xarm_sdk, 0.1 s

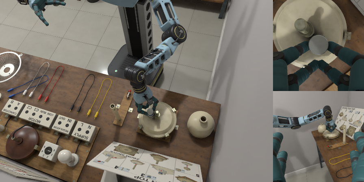R 400 -123 1158, 10 99 -7, 99 -11 -13, 112, tips 19 -66 131, 19 66 131, -19 66 131, -19 -66 131. L 562 453 911, 18 30 -93, 86 -52 0, 22, tips 19 19 130, 19 -19 130, -19 -5 130, -19 5 130. Base. Camera 883 671 1852, -36 -29 -89, -47 88 -10
right.set_servo_cartesian([399.8, -123.1, 1157.8, -117.9, -81.3, 22.0])
right.set_gripper_position(850)
right.move_thumb(18.6, -65.9, 131.2)
right.move_index(18.6, 65.7, 131.2)
right.move_middle(-18.6, 65.7, 131.2)
right.move_ring(-18.6, -65.7, 131.2)
left.set_servo_cartesian([562.4, 452.5, 910.9, -179.8, -20.8, 58.8])
left.set_gripper_position(169)
left.move_thumb(18.6, 19.0, 129.9)
left.move_index(18.6, -19.3, 130.4)
left.move_middle(-18.6, -4.8, 129.8)
left.move_ring(-18.6, 4.8, 129.8)
base.move(0.0, 0.0, 0.0)

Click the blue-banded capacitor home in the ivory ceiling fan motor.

right.set_servo_cartesian([399.8, -123.2, 1157.7, -117.7, -81.2, 21.8])
left.set_servo_cartesian([563.2, 452.0, 911.9, -179.9, -20.9, 58.7])
left.set_gripper_position(173)
left.move_thumb(18.6, 21.1, 129.9)
left.move_index(18.6, -21.6, 130.5)
left.move_middle(-18.6, -7.0, 129.8)
left.move_ring(-18.6, 6.9, 129.8)
base.move(0.0, 0.1, 0.0)
